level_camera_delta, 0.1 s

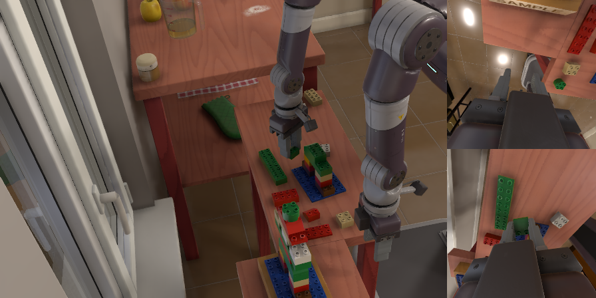R 66 932 1047, 0 100 0, 74 0 68, 30. L 213 917 702, 0 100 0, -18 0 98, 45. Base. Camera 1759, -8 65 75, 99 12 0

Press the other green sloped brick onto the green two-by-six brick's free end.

R501492492500481500471 L500500500 B500500500
